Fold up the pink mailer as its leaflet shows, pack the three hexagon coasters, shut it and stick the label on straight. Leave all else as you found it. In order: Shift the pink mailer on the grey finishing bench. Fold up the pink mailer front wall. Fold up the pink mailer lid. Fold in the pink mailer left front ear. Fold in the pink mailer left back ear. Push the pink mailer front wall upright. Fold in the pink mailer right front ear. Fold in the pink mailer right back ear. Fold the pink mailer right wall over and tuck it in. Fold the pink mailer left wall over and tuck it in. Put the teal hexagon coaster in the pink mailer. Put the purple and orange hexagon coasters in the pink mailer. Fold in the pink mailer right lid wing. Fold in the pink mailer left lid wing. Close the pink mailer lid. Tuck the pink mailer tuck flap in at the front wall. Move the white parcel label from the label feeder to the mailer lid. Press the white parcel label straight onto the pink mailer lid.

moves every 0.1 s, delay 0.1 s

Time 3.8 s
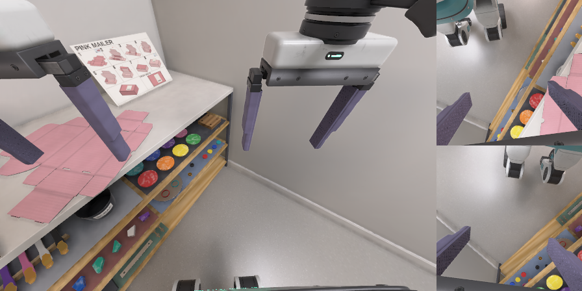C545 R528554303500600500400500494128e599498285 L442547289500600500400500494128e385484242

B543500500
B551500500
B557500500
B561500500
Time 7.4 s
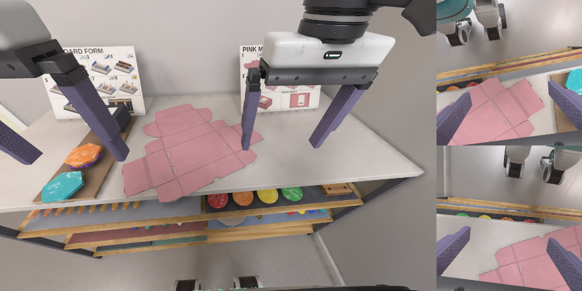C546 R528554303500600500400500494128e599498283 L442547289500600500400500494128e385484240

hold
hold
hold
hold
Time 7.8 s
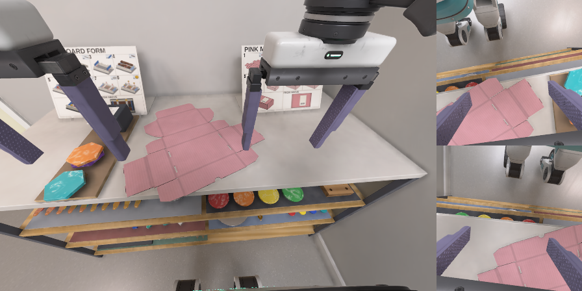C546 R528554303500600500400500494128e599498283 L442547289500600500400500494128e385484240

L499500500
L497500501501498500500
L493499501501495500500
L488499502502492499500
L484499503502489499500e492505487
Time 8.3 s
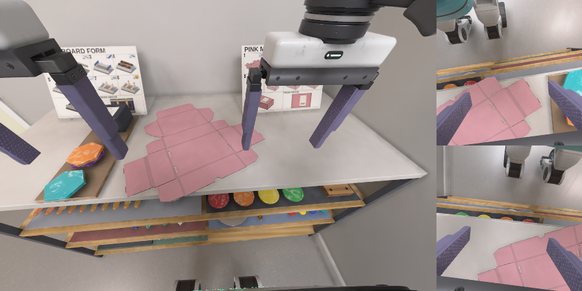C546 R528554303500600500400500494128e599498283 L440546289500600501401500489128e383486238

L481500502503486499500e491506484
L479500501503483498500e488509482
L476501501503481497500e486512480
L474503501503480496500e485515479
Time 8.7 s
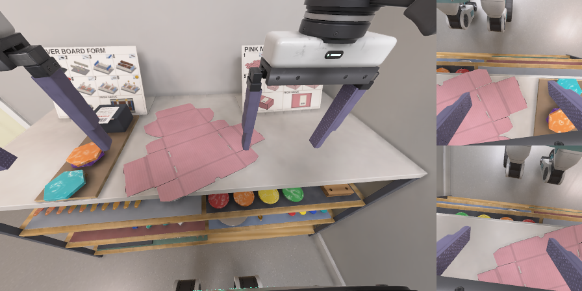C546 R528554303500600500400500494128e599498283 L433546290502600505405504470128e380488232

L474505500503479495500e484519479
L474507499502478494500e484523479
L476510498502477493500e485526481
L479513498501476493500e484530483
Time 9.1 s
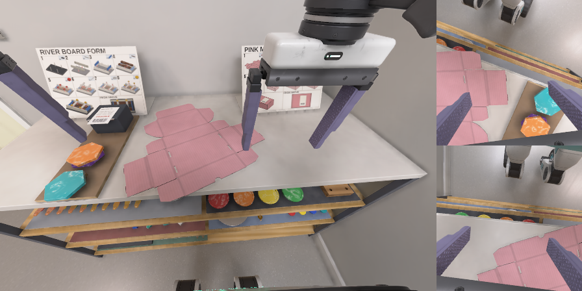C546 R528554303500600500400500494128e599498283 L421549290508599511420513441128e372497223

L483516499500477492500e484533487
L488519500499478490500e486535491
L494521501498479490500e487537496
L501522502497481490500e488539501
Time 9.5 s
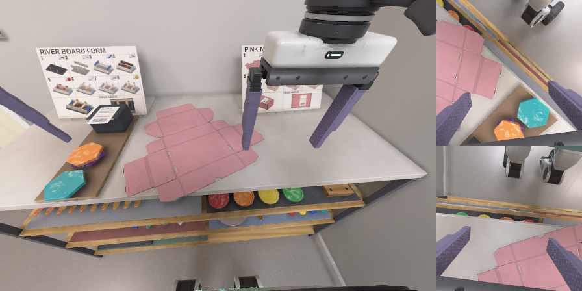C546 R528554303500600500400500494128e599498283 L413557289519597517452524415128e364517216

L508523504497482490500e491539507
L514523506496484490500e493538513
L520522507495487491500e496536521
L526520508495489492500e498534527
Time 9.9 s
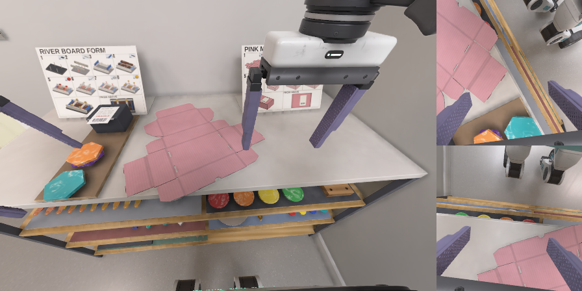C546 R528554303500600500400500494128e599498283 L418567292529594518480524405128e361534222

L531518509495491494500e501536536
L535515508495493496500e504523538
L538512508496494498500e507514540
L538510506497495500500e509510540
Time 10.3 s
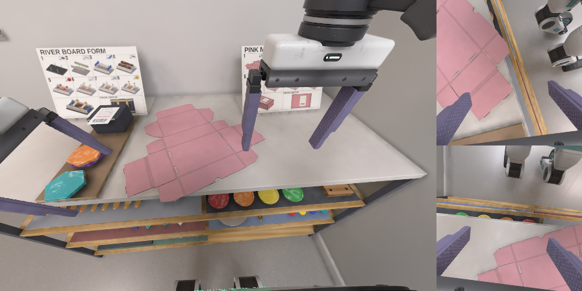C546 R528554303500600500400500494128e599498283 L432574295535593515494518402128e362545239

L536509504498496501500e512504539
L533507503499497503500e514498539
L530506501499497505500e515492538
L527505500500497506500e517487536
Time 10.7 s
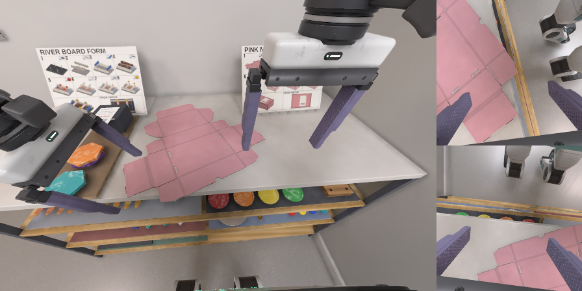C546 R528554303500600500400500494128e599498283 L448578297530594514499515401128e368545257

L523504500502498507500e518484533
L519504500503497507500e518483529
Re500500500 L515504501504497507500e517480524
L511504501504497508500e516479521
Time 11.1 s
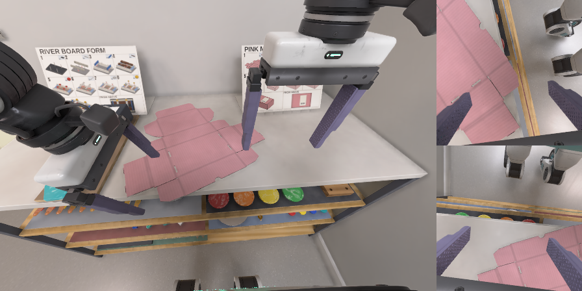C546 R528554303500600500400500494128e599498283 L457580298518597518502518402128e376537270

L508504500505497507500e516480517
L506503501505497507500e515481515
L503502501504498506500e514481511
L501501502504498505500
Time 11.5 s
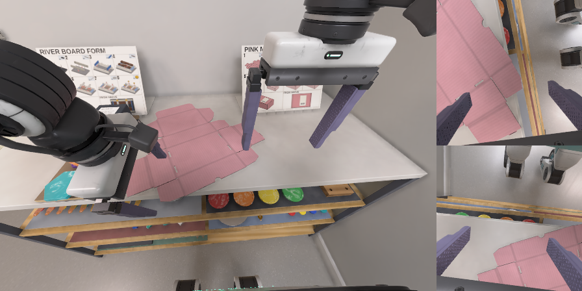C546 R528554303500600500400500494128e599498283 L460582298506597525504525403128e383528278

L500501502504498504500e510488506
L500501502503498504500
L500500501502499503500e506490503
hold
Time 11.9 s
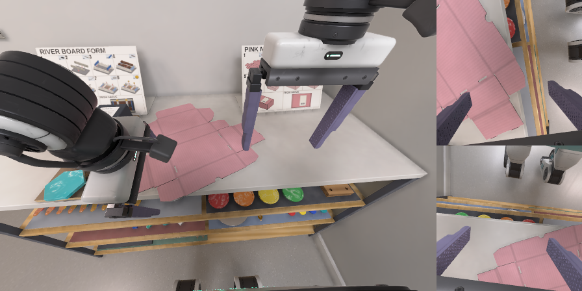C546 R528554303500600500400500494128e599498283 L461582299499595530505530405128e387523280

hold
hold
hold
R500500500500523500472 L518516500502499500460
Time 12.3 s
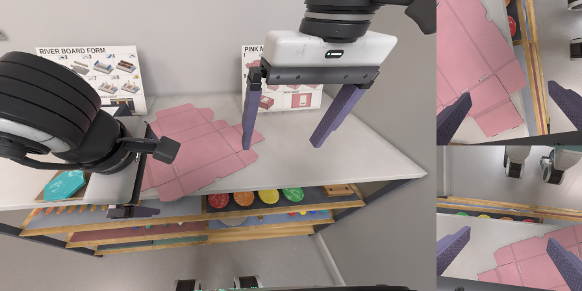C546 R528554303500600500400500494128e599498283 L461582299498595531505531405128e387523280

R500500500500545500500e499488492 L536531501504499500460
R501501500500552500500 L542536501505500500460
R500500500500553500500e498487490 L539533500505500500500
R499500500500553500500 L524520500503500499460
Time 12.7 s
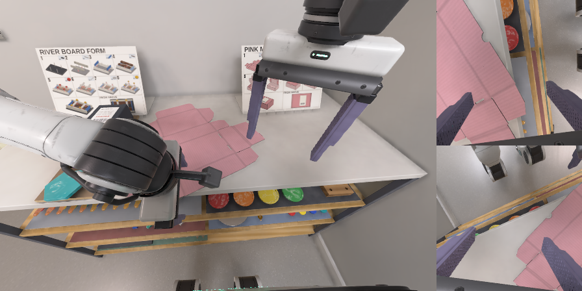C546 R528554303500600500423500564100e598493279 L477597299497593537506537407100e407528294

R498501502500551501500e497487490 L508506500501500499460
R489509513500538502500 L500500500500500499474
R480517525500524502500
R476522530500518502500
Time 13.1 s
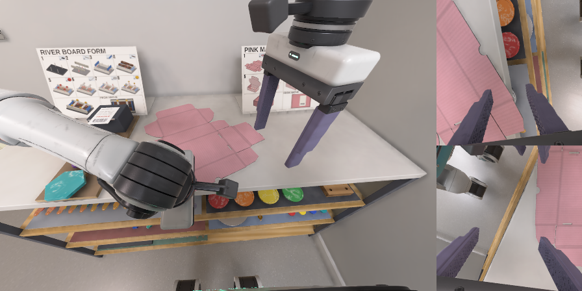C546 R523558309498600500472500596100e593490280 L479598299498593538506538408056e409529295

R475522530501517502500
R476521530502517503500
R476521530502517503500e476504515
R476522530501517503500e474505515
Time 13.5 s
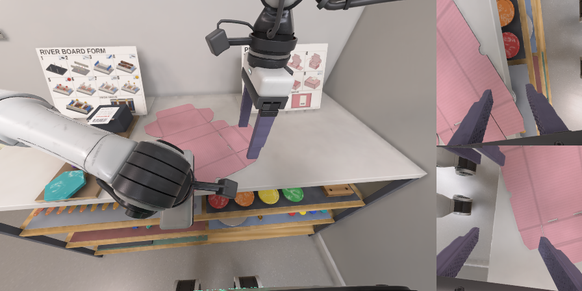C546 R512568322495600502499498600100e582492288 L479598299498593538506538408056e408529295

R475522530501516503500e473508515
R476521530501516503500
R476521530501517503500
R476521531502517502500
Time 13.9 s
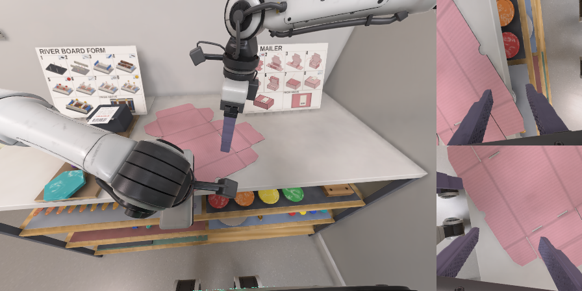C546 R501577335492600503525499597100e570496295 L479598299498593538506538408056e408529295

R475521531502517502500
R475522530501517503500
R476522530501517503500
R476521531502517503500
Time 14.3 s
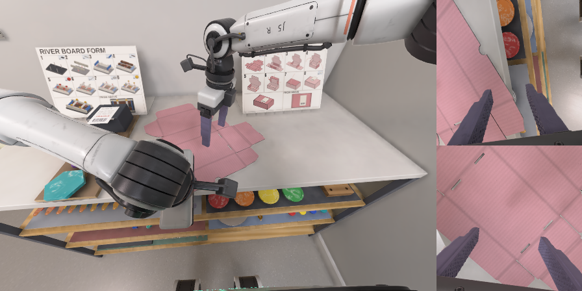C546 R492586347491599506547499588100e559502299 L479598299498593538506538408056e408529295

R476521530502517503500
R477524529501517502500
R479527527501515502500
R486530517501509502500
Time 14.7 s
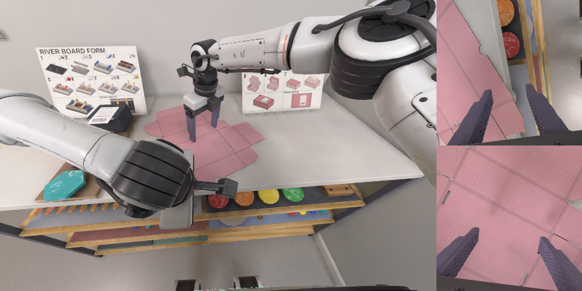C546 R481596360490599509568500573100e544514303 L479598299498593538506538408056e408529295

R495530507
R500523502
R500515500501500500500
R500509500
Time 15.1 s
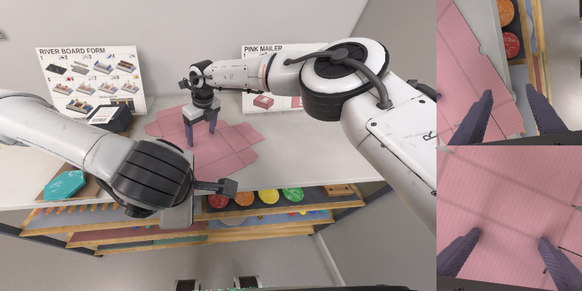C546 R479606363489599512572500569100e538524305 L479598300498593538506538408056e408529295

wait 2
L500501501
hold
L500501502
hold
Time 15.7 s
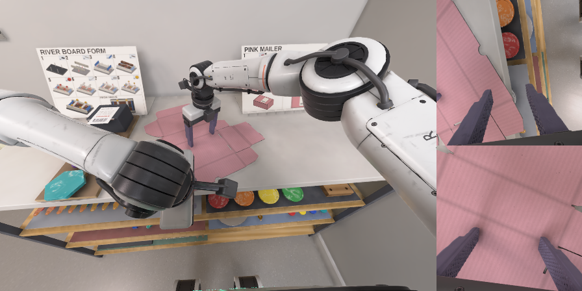C546 R479606364489599512572500569100e539524305 L479598300498593538506538408056e408529295

L499501502
hold
hold
R507509495498505499500e508502502
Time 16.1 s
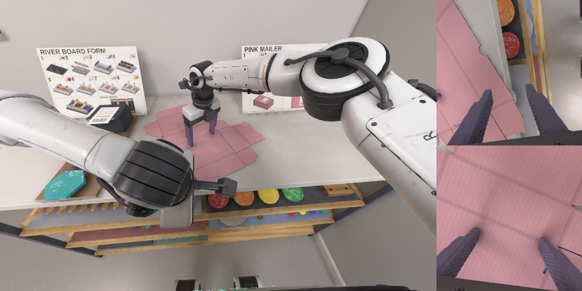C546 R479606363489599512572500569100e539524305 L479598300498593538506538408056e408529295

R514509490497510498500
R519510486495512497500
R520510485494512497500
R520510484494513498500
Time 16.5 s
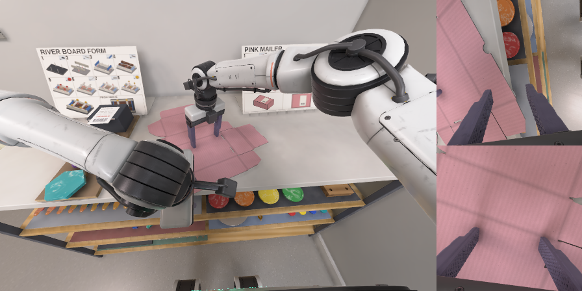C546 R484606360493599510581500559100e542522305 L479599300498593538506538408056e408529295

R520510484495513498500
R521510484494513498500
R520510484494512498500
R520510484494513498500
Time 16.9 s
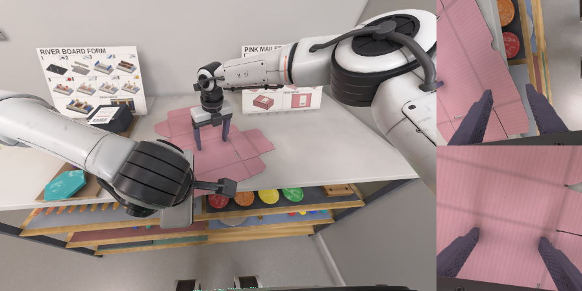C546 R492606355497600506591500541100e548517305 L479599300498593538506538408056e408529295

R519510484494512498500
R514510489495508498500
hold
hold
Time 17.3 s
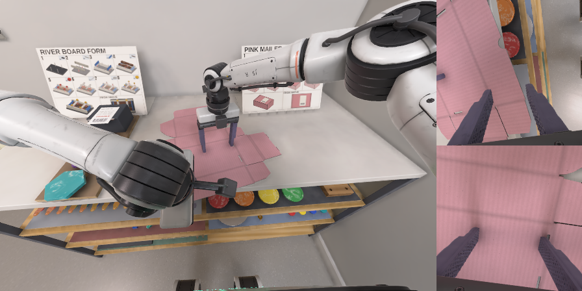C546 R496607351499600502595500531100e551515305 L479599300498593538506538408056e408529295

hold
R502510498 L507501502500494500500
R500511500 L513503504500488500500
R500512500 L515507506500487500500
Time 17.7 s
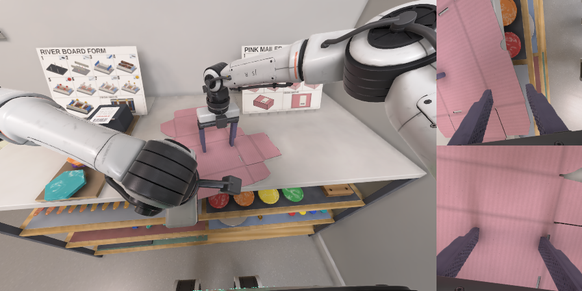C546 R496607352500600501595500531100e550516305 L482599301495593537515538409056e414530298

L513512508501487500500
L508520510502490501500
L504524512502494501500
L499516514502497500500
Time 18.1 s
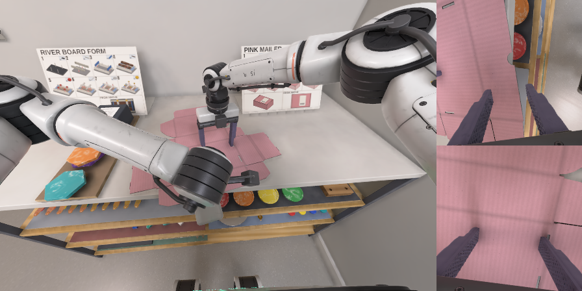C545 R496607352500600500595500531100e550516305 L485607305487592538528540413056e422534300

L497504514
L497491511
L498480508
L497474512
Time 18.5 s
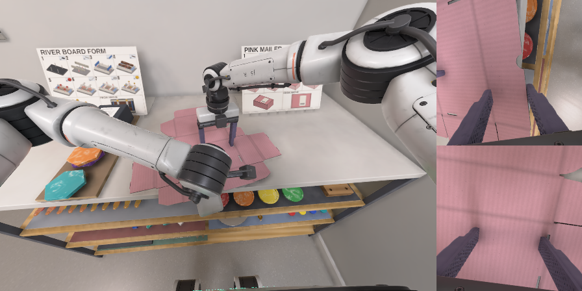C545 R496607352500600501595500530100e550516305 L484604308487591539528541413056e420533300

L495472517
L491473523
L488476528502500500500
L484482532504500501500
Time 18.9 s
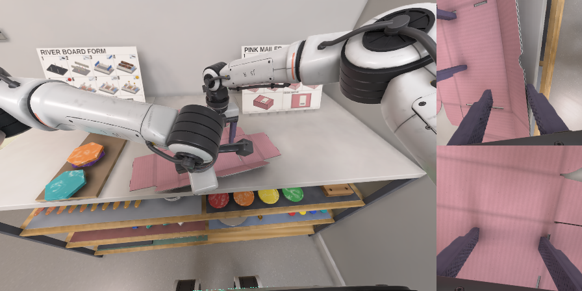C545 R496607352500600501596500529100e550516305 L482594315488592538528540413056e416528298

L482488534505500501500
L481496534504499501500
L481502534e486498494
L483509531e490503496
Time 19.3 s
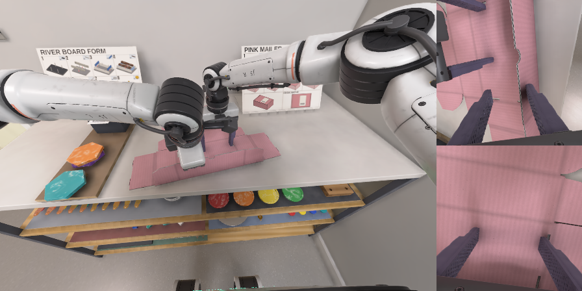C546 R496607352500600501596500529100e550516305 L474590330487590543528544415056e408526295

L488512525500500501500
L497506507495500499500
L505497490489500497500
L510497482486500496500
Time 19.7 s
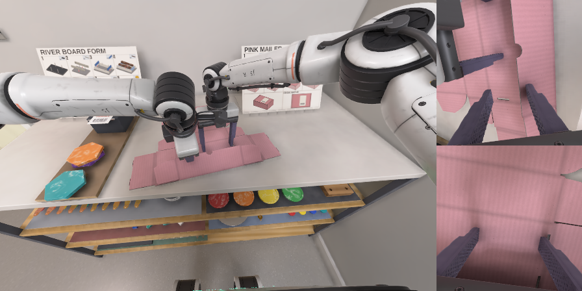C546 R496607352500600501596500529100e550516305 L472592332489593535529536411056e406527294

L512502480486500496500
L511509479487500496500
L510515479488500496500
L509520480489500497500
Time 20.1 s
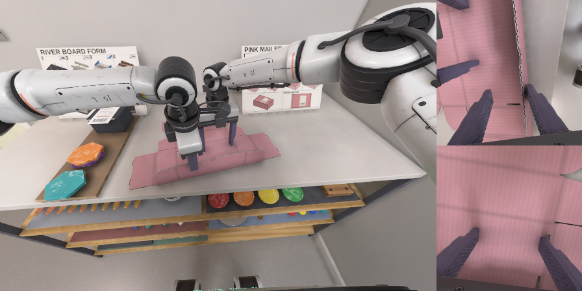C546 R496607352500600501596500529100e550516305 L477595323495599515531516406056e407530295

L508521483491500497500
L505514490
L501505497
hold
